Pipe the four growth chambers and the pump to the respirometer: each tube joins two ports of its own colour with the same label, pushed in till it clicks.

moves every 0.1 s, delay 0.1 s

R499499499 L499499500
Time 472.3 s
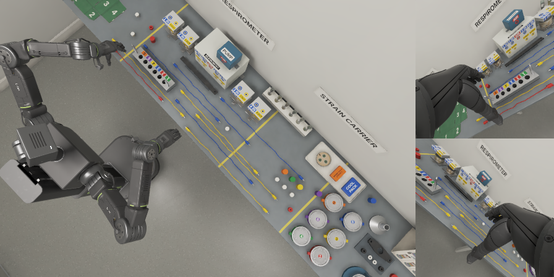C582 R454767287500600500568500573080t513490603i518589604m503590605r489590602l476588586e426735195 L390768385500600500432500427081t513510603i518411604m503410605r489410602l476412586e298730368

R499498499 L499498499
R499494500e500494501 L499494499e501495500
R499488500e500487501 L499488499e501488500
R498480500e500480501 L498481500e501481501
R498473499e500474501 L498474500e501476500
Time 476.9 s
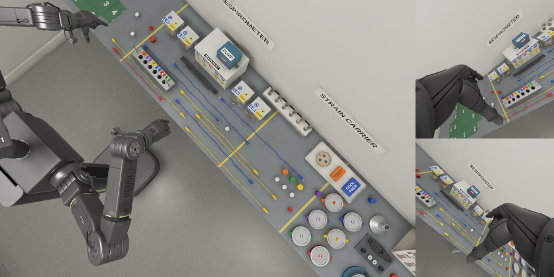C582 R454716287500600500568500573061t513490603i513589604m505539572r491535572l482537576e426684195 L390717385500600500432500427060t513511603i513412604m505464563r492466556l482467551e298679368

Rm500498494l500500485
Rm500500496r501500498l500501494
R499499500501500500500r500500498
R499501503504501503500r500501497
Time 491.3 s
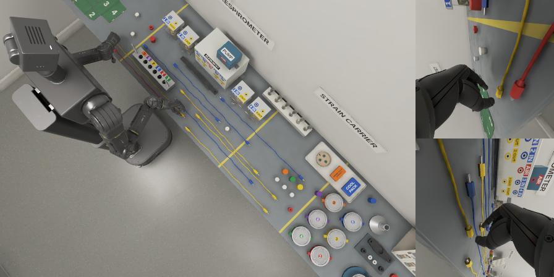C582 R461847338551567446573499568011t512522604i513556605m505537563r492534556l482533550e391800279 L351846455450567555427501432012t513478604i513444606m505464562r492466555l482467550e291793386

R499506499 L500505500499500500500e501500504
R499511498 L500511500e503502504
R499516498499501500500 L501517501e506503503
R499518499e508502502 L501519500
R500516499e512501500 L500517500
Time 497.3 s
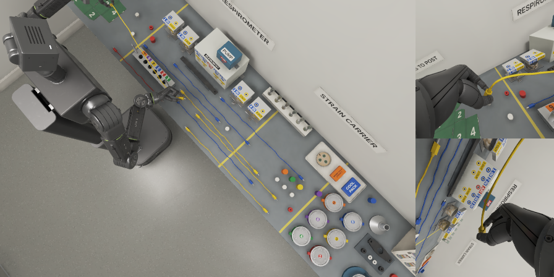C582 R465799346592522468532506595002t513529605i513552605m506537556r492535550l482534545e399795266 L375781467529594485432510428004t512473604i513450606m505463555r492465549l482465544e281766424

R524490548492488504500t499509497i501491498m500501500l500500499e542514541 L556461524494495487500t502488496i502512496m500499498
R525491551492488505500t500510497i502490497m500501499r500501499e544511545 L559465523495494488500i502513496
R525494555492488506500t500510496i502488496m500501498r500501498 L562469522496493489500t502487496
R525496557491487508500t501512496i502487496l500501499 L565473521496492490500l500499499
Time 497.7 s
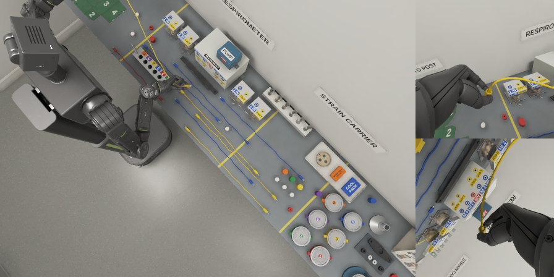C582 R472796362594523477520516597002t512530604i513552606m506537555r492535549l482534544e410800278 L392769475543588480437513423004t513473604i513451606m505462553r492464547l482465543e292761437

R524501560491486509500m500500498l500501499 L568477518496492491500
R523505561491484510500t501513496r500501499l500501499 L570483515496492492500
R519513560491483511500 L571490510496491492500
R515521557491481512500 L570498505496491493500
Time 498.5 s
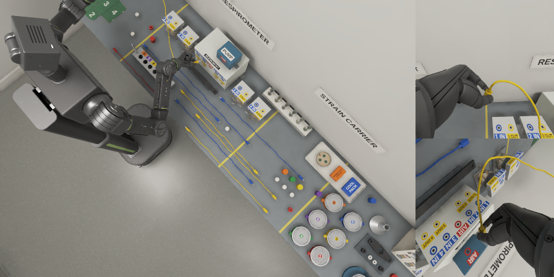C582 R482807398591541503480536591002t512530604i513552606m506538553r492537547l482535543e432797305 L433764483560578480454512412004t513473604i513451606m505462553r492464547l482465543e332768444

R488558519493478512500 L538547481493493496500
R487560515493479511500 L533556479492494496500
R487558512494480510500 L526563479493495496500
R489552510495483509500 L520568480494496497500t502489497i502511496
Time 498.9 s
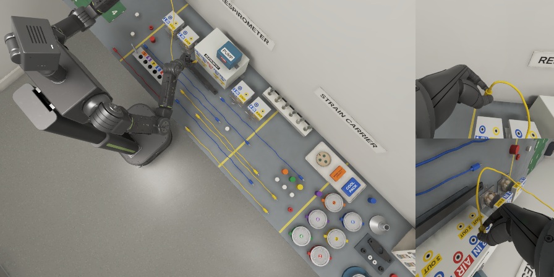C582 R479825405583553520456540581002t512530604i513552606m506538553r492537547l482535543e437795307 L445778478565573478461506408004t513473604i513451606m505462553r492464547l482465543e342775438

R492545508496486508500 L515570482495496497500t501492498i501507497
R496536508497489506500 L510571485496497498500t501494498i500505498m500500501r500500501l501501501
R500527508497492504500 L506570488497498498500m500501502r500501502l501501502
R504518509498494503500 L503567491498499499500t501493498i501507498
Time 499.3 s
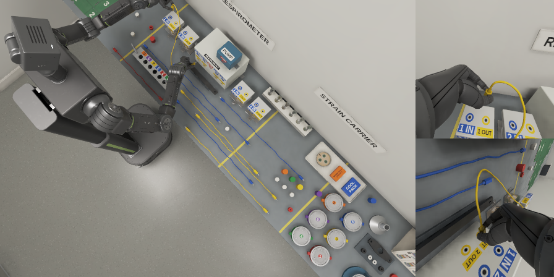C582 R476839409575560529441539571002t512530604i513552606m506538553r492537547l482535543e440793309 L450800473568569476465502406004t513473604i513450606m505462553r492464548l482465543e344783430

R505511508 L501555495t501492498i501509498
R505505506t501510496i502489496 L500540497t501490497i502510497m500500499r500499499
R503502504t500507498i501493498 L500523498t501489497i502511496m500499499l500500499
Rt500506498i501494498m500500502r500499501l501499501 Lt501488496i502512495r500499498
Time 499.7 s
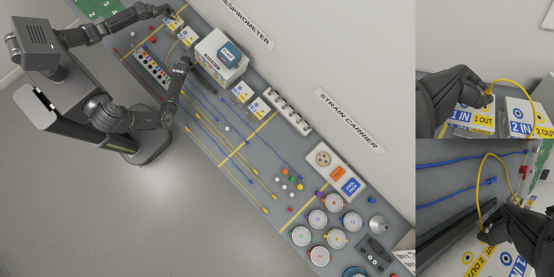C582 R478843411573562531438539568002t512530604i513552606m506538553r492537547l482535543e442791313 L451817471568569475465501406004t513473604i513451606m505463554r492464549l482466544e346787425

Lt501491498i501508498m500500499
Rm500500502r500499502l500499502 Lt501494499i501505499m500501500r499500500
R499499499m500500502 L499499499m500501501r500501501l500500501
Lm500500502r500501502
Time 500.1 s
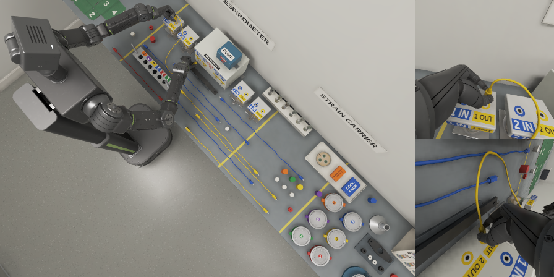C582 R478843412572562531438539568002t512529604i513552606m506537555r492535549l482534545e442791314 L451819471568569476466501406004t513473605i513450606m505463554r491464548l482466543e346787424

Lt500494498
hold
L499498499
R498499498 L498498499
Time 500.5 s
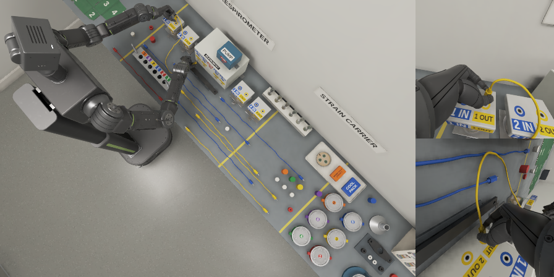C582 R478843412572562531438539568002t512529604i513552606m506537556r492535550l482534545e442791314 L451819471568569476466501406004t513473604i514450606m505463555r492465549l482466544e346787424

hold
hold
hold
hold
R501499502500499501500 L500502498499500498500
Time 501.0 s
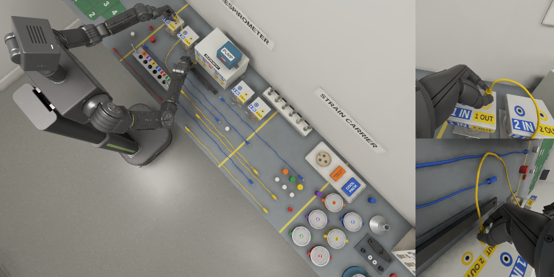C582 R478843412572562531438539568002t512529604i513552606m506537556r492535550l482534545e442791314 L451818471568569476466501406004t513473604i514450606m505463555r492465549l482466544e346787424

R502499505 L501506497498500496500
R503499507 L500508497498500496500
R504499506 L500508498
R504499505499500500500 L499506498
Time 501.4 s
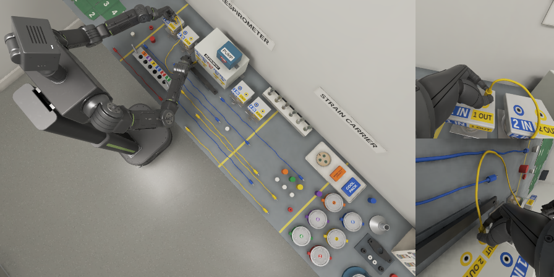C582 R479843413572562531437538567002t512529604i513552606m506537556r492535550l482534545e443790315 L451820471570566475466501406004t513473604i514450606m505463555r492465549l482466544e346788423

R504499504 L499504498
L498502499
L497501500
L496501500
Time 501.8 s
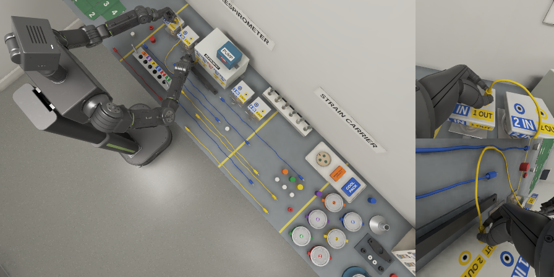C582 R480843414572563531437539567002t512529604i513552605m506537556r492535550l482534545e443789317 L451822471571566474466501406004t513473604i514450606m505463555r492465549l482466544e346788423

L497501500
Lt501493498i500507498m500500501l500500501
Rt501507498 Lt501492498i500508497
Rt501508498i501492498 Lt501491498i501509497m500500499r500500499l501500500
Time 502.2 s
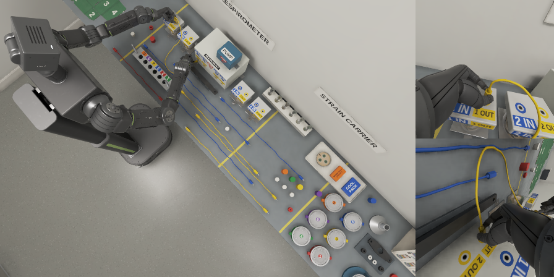C582 R480843414572563531437539567002t512529604i513552605m506537556r492535550l482534545e443789318 L450822471571566474466501406004t513473604i513450606m505463556r492465549l482466545e345788423

Rt501509497i501491497m500500499r500500499l501500499 Lt501490497i502510497m500500498l500500499
Rt500510497i501489497m500500498 Lt501488496i502511496r500499498l500499498
Rt500511496i502488496r500501498l500501498 Lt501487496i502512496m500500498
Rt500510497i502490497m500500498 Lt501485495i502515494
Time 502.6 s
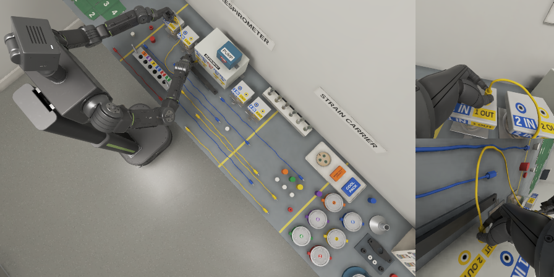C582 R480843415572563531437539567002t513530604i513552605m506537555r492535549l482534544e443789318 L450822471571566474466501406003t514472604i514451606m505463554r492464548l482465544e345788423

R502500501500499500500t501514495i503486495 L500502499498500501500t502476490i504524489
R505499503500498500500 L500504499497500503500t503472486i506528485
R506499505t501515495i502485495 L500507499t503471486i506528485
R506499506501499501500t500518493i501482493 L500509499i506529485
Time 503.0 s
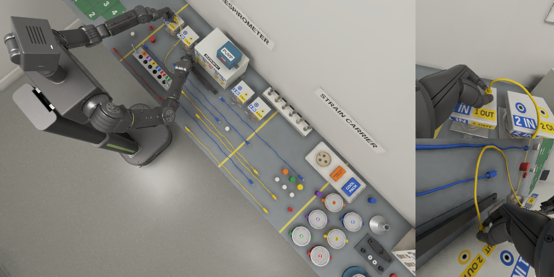C582 R480843415571563531436539566001t514530604i515551605m506537553r492536548l482535543e444789318 L450822471570566473466499406002t514471604i513451606m505463553r492464547l482465543e346788424

R507499506503499503500t500521491i502479491 L500510499499504501500
R507499506506500506500t501523490i505477490 L500510500499508501500
R507499504510500509500t500525488i505474488 L500509501499514501500
R507499503513500511500t500527486i505472485 L500509502499517501500
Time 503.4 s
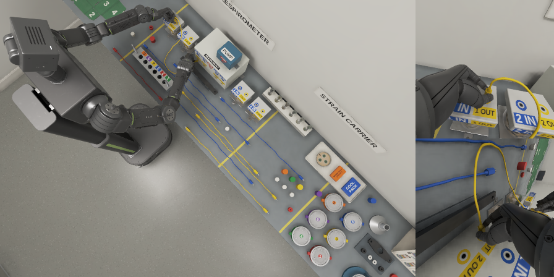C582 R481843416568564534434534567001t516531604i513551605m506537553r492536547l482535543e445787320 L450824471569566470461498408002t515471604i513451606m505463553r492464547l482465543e346786425

R507499503511500509500i506472486 L500508502499514501500e505482518
Rt499527486 L499506501t501473487i506530484
R503500501 L499503500
R501500499t498520491i504478491 L500500499t499479491i504524489
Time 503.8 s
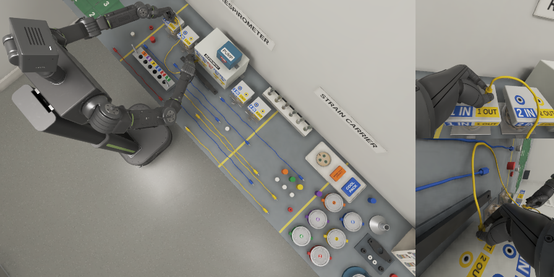C582 R482843416562567541431521570000t516532604i513551605m506537553r492536547l482535543e446787318 L450824471564566460449498414002t516470604i513451606m505463553r492464547l482465543e348781431

R499500498t499507498i501492498 L500499499t499493498i501508498
R499500498t500499500i500501500 L500498498t500501500i500499500
R499500498 L500498498i500499500
Rt501499500i500501500 Lt500501500i500498500
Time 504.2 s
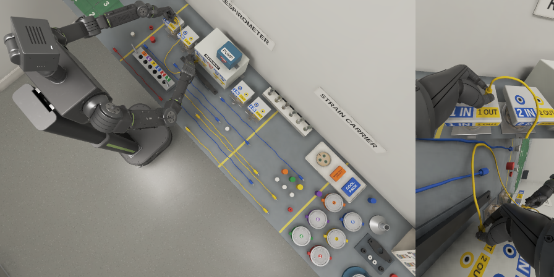C582 R481843416562567541431521570003t516530604i513553606m506537553r492536547l482535543e446787316 L450824471563566460449497414004t516472604i513449606m505463553r492464547l482465543e347780432

Rt500498500i500502500 Lt500502500i500498500
Rt500494500i500504500m500500501r500499501l500500501 Lt499505500i499494499m500500501r500501501l500501501
Rt498493500m500498503r500498503l500500502 Lt498506500m500501504r500501504
Rt498495500i500501500m500499506r500499502l500499503 Lt498503500i499497499r500501503l500501502
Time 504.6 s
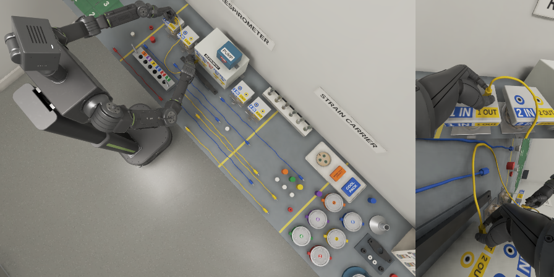C582 R482843416562566541432521570008t516526604i513556606m506537554r492535548l481535543e446788316 L451824471563566460449496414010t515476604i513445606m505463554r492465548l481465544e347781432

R498499498t498498500m500499506r500499505l500499503 L499498499501500500500t498501500m500501506r500502503l501501505
R495499497500501501500m499500505 L500494499503501502500r500502503l501501504
R491499495t499500500m499501503r500500504 L500490500505502503500m500500504
R487499493501501501500m500500502r500500503l501499503 L501486500506503504500r500500502l500500501
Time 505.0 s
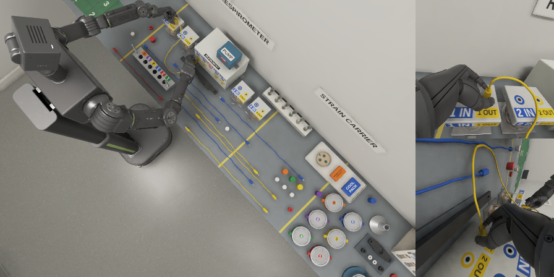C582 R481843415562567541432520570011t513522604i513557606m505536560r492534553l481534547e446788315 L451823471562568460448497415012t513478604i512443605m506464560r492467553l482467548e346780432

R487500492501501501500m500501502 L500485500507503505500l500500501
R490499494501501501500 L500489499m500499501r500500501l500500501
Rl500500501 Lr500500501
Lr500500501
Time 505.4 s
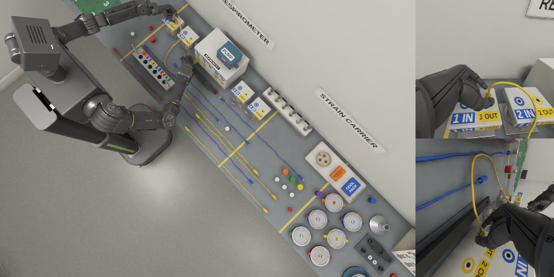C582 R477843413562567541432519571011t513522604i513557606m505537562r492534556l482533549e444789312 L451820471558573463446500416013t513478604i512443605m506464562r492467554l482467549e346779433

Rt500502500i500496500 Lt499498500i500502500r500499501l500501501
Rt499504500i500494500 Lt499496500i500505500
Ri500494499 Lt500496500
Rt500504500i501493499 Lt500496500i500505500
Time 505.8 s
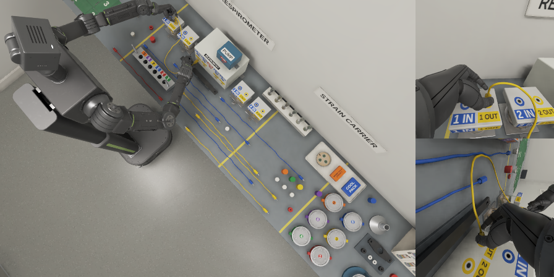C582 R477843413562567541433519571007t513525604i513552606m505537563r492534556l482533550e444790312 L451819471557573463446500416009t512476604i513446605m506463562r492466555l482468550e346779434

Rt500504500 Lt500496500i501505500
Rt500504500i500496500 Li501505500
Rt500504500i500497500 Lt500496500i501505500
Rt500502500i500497500 Lt500496500i500505500
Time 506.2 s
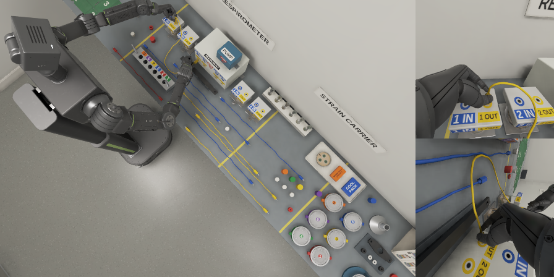C582 R477843413562567541433519571000t513529604i514547605m505537563r492534556l482533550e444790312 L451819471557573463446500416002t513471604i514452605m506463562r492466555l482468550e346779434

Ri500499500 Lt500496500i500505500
Rt501506498i501495498m500500499r500500499l500500499 Lt500499499i500503499
R499500500t501509497i502492497m500500497r500500497l501500498 Lt501492498i502509497m500500499r500500499l500499499
Rt501510497i502491497 Lt501489497i502511496m500500497r500500497l501500498
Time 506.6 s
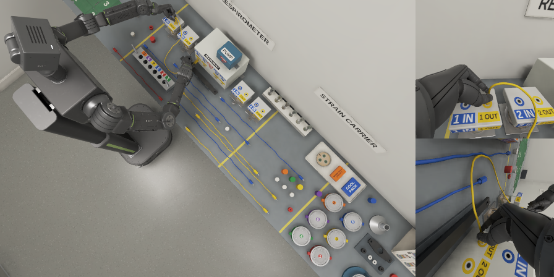C582 R477843413562567541433519571000t513530604i514545605m505537562r492534555l482533549e444790312 L451819471557573463446500416000t513471605i514455606m506463562r492466555l482468550e346779434

Rm500500497l501500498 Ll501500498
R500499500m500500497r500500498l500500498 L499501498i501509497m500500497r500500498l501500498
R502498502r500500498l500500498 L498503498t500487497m500500497r500500498l501500498
R505498504m500500497r500500498l500500498 L498507499r500500498l500500498
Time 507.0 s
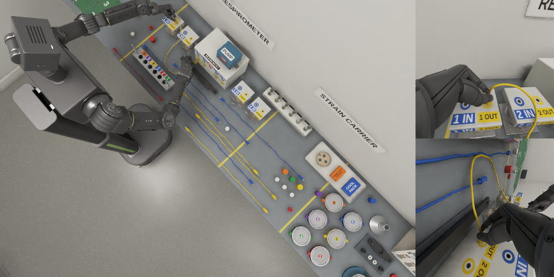C582 R477843413562567541433519571000t513530604i515545605m505537558r492534552l482533547e444790312 L451819471558573463446500416000t513471605i514457605m506463558r492466552l483467548e346779434

R507497507 L498510499t501487496i502511496m500500497r500500498l500500498
R507498507m500500498r500500498l500500498 L499510500t501487496r500500498l500500498
Rm500500498r500500498 Lm500500498r500500498
L500509500t499487496m500500498r499499498l500499498
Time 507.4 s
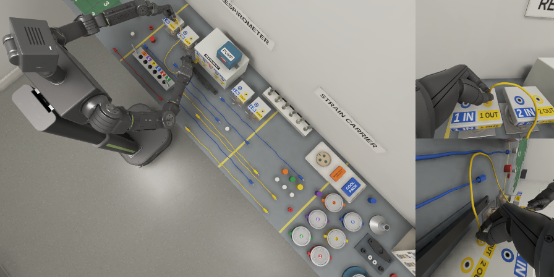C582 R478842414562568541432519571000t516530604i515545605m505537555r492534550l482533545e445789314 L450820471558573464446501416000t515470605i514456606m506463555r492466550l482467545e346779433

Rm500501498r500501498l500501499
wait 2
R504500503 L500510500m500499499r500499499l500499499
R503500502r499501499l500501499 L501512501
L501513501
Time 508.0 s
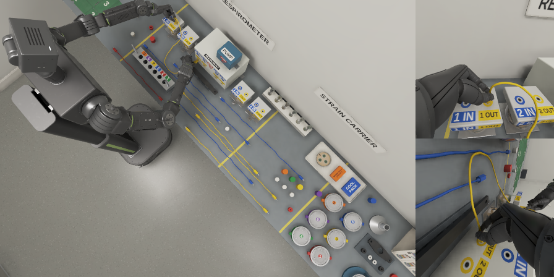C582 R478843414562568540432519571000t516530604i515545605m505538553r492535548l482534543e445789314 L450820471558573464446501416000t515470606i514456606m506463553r491465548l482466543e347779433

R503500502 L501513501
R503500502
hold
hold
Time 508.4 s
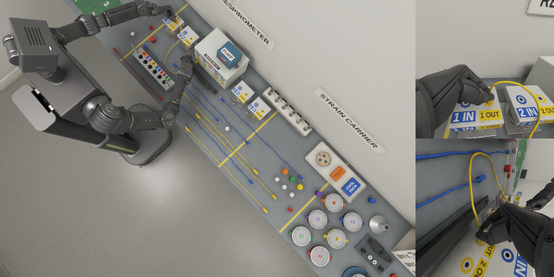C582 R478843414562567541432519571000t516530604i515545605m505538553r491535547l482535542e445789314 L450822472558573463446501416000t516471606i514456606m506462553r491464547l482465543e348779433

L501508499
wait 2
R506500505 L501503499
R509499507 L501499499
R510499508 L501498499
R511499507
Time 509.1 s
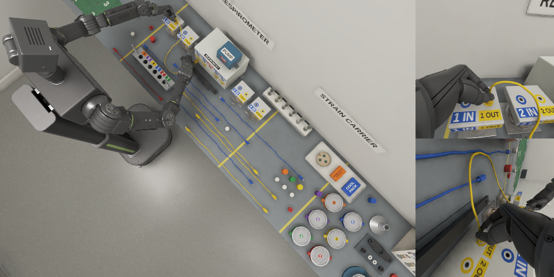C582 R478843414562568540432519571000t516530604i515545605m505538553r491535547l482535542e445789314 L450821472558573463446501416000t515470606i514456606m506462553r491464547l482465543e348779433

hold
Rt496508497i500493497r500501500l500500501
hold
Rt496508498m500499501r500500501
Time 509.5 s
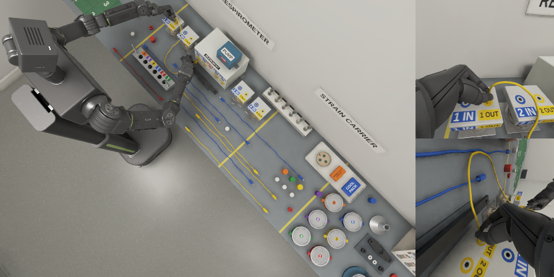C582 R478843415561568540432519571000t518530604i515546605m505538553r491536547l482535543e445788315 L450821471558573463446501416000t514469605i514455606m506462553r491464547l482465543e348779433

hold
R510499505
L501501501
Rm500500501r500500501l501499501 Lt500490497i502510497m500500501
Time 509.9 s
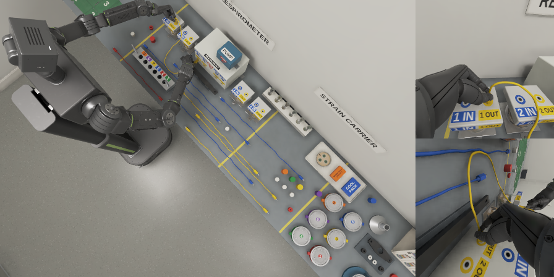C582 R478843415561568540432519571000t518530605i515546605m505537554r491536548l481535543e445788315 L450821471558573463446501416000t514469605i514455606m506462553r491464547l482465543e348779433

Lt499492497i501508497m500501502r500500501l500500501
R509498505 Lm500501503r500500502l500501502
R506498503
R507498503 Lm500500502r500501502l501501502
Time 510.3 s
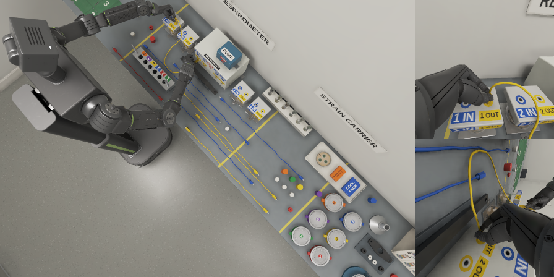C582 R479842415561568540432519571000t518530605i515545605m505537555r491536549l482534544e446788315 L450821472558573463446501416000t513471605i514456606m506463555r492465549l482466544e348779433

R508498502
hold
R509499502
R508500502
R507501503
R506501504
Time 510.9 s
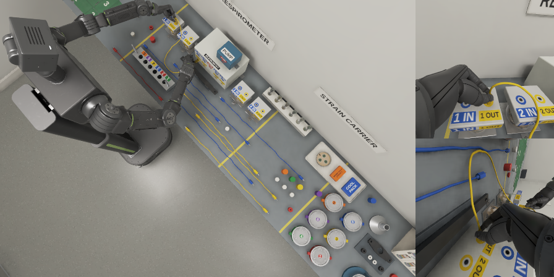C582 R479842415561568541432519571000t518530605i515546605m505537555r491536549l482534544e446788315 L450821472558573463446501416000t513471605i514456606m506463556r492466550l482467546e347779433

hold
R506500504
R507499504
hold
R507499503
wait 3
R502500501 L500500499
R498501499 L500499498t500490498m500500501r500500501
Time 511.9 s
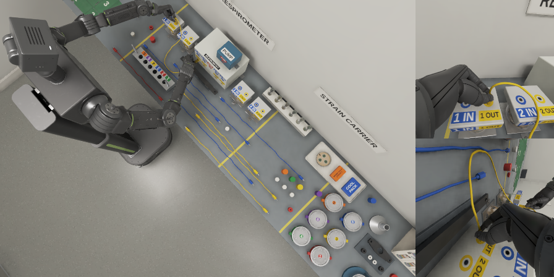C582 R479842415561568540432519571000t518530605i515546605m505537555r491536549l482534544e446788315 L450821472558573463446501416000t513471605i514456606m506463556r492466550l482467546e347779433

R497501497t496504498i500497499m500500502r500500501l500500501 Lt499494498i500502499m500500502l500500501
R496501496t496498499i499505500m500500505 L499498497t499501499i499494500m500501504r500500503l500501502
Rt496493500i498511501m500499506r500498504l500499505 L499497497t499506499i499488500m500500505r500501504l500501502
R496499496t497493500i498511500m500500502r500499503l500500503 L498495498t499506499i499487499r500501504l500501502
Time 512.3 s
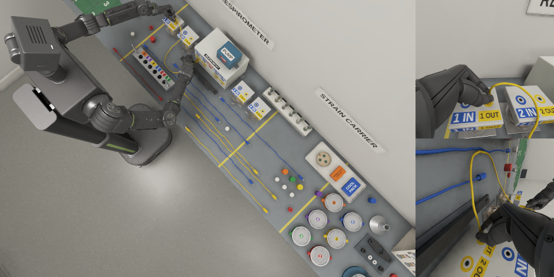C582 R479843415562567541433519571001t514528604i514548605m505537558r492535550l482534545e445789314 L451821472557573463446500416001t513473605i514455606m506464560r492466552l482467547e347779433

R493492491500501500500t499494500m500500502l500500503e494505491 L493489501502500499500r500500502
R490484485500503500500t500498500m500500502r500500502e493507482 L487484503505500498500l501500501
R492474477501507501500i500501500m500500502e492508474 L481481504511500495500
R496467472501511501500r500500502 L477481504517499492500i500500501l500499501
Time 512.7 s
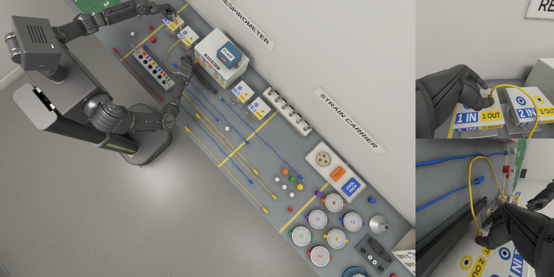C582 R477840412562568540434519572012t513522604i513557605m505536562r492534553l482534549e444790311 L448818472558574465446503416012t512478604i513443605m506463562r492466555l482468549e344779434

R503465469501514502500 L476485503521499491500
R509467469501516502500i500499500r500500501 L478489501523498491500
R513470470501517502500 L479494500524498492500
R516473471501517502500 L481497499525497493500
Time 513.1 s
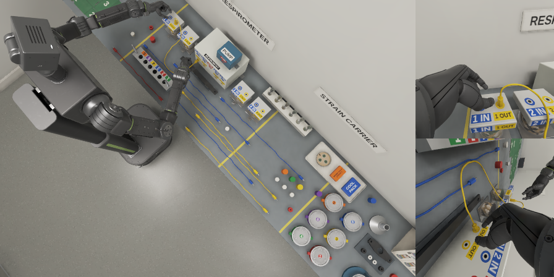C582 R478830403566569531444517581012t513522604i513557605m505537562r492534555l482534549e441792301 L442814474565574482448526418013t512478604i513443606m506463562r492466555l482467550e334782432

R518475471500518502500 L482499499526496495500
R519477471500518501500 L482501498526495497500
R519480471500519501500 L482501499525494500500
R520483471501519500500 L482502499525493502500
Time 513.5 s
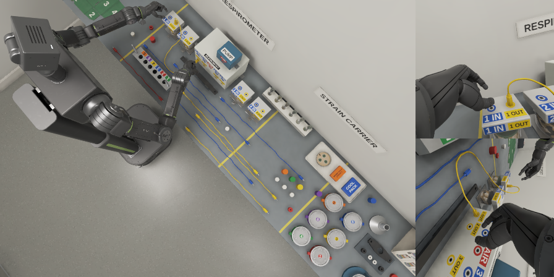C582 R483822393569570519460515590012t513522604i513557605m505537562r492534555l482534549e440793296 L436813475569572505453550427013t512478604i513443606m506463562r492466555l482467550e329790423

R519488471501520500500 L483501500524491505500
R519491470501520500500 L483502500522489507500
R518495470500519500500 L483501500521488510500
R517497471500519499500e486507496 L484501500519487513500
